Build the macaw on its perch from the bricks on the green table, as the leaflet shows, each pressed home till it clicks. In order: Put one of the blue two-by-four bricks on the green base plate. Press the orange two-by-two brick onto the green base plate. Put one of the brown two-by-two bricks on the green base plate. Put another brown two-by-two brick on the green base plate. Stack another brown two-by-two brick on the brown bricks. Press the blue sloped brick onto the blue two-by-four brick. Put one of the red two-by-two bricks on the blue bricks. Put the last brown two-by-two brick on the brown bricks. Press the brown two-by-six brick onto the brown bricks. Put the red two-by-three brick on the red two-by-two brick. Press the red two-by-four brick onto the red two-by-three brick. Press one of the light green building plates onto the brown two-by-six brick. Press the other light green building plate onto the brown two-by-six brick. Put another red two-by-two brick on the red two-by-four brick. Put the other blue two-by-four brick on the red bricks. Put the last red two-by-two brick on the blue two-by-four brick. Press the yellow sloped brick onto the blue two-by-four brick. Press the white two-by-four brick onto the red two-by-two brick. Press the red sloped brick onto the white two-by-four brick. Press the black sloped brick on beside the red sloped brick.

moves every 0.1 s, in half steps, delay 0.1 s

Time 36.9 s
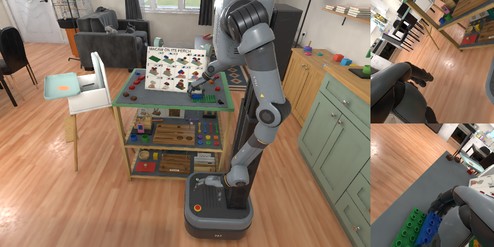C536 R520671564501600496400501501057t516505623i526579625m506579623r486543556e610571542 L533726413480597486583509444096t517513622i529394623m506393625r482393621e575593399

R505530496508500503500
R503528499495500504500
R503516502
R504502500495500504500
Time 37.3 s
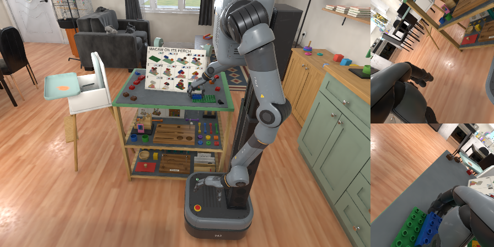C536 R520671564501600500400501501057t516506623i526579625m506580624r486543556e610572537 L533726412480597487583509445096t517513622i529394623m506393625r482393621e575593399

R503500499
hold
hold
hold
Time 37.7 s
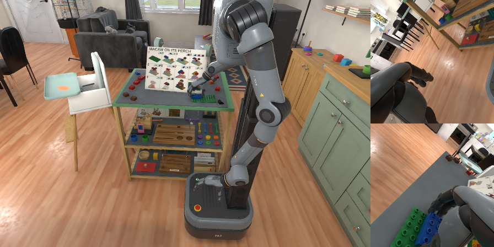C536 R520671564499600499400500501057t516506623i527580625m506580624r486543556e611570539 L533726413480597486583509445096t517513622i529394623m506393625r482393621e575593399

Rt502526497i499488498m500488497
Rt501509500i500496500m500496500
Rt500499500i500501500m500501500
Rt500499500i500501500m500501500
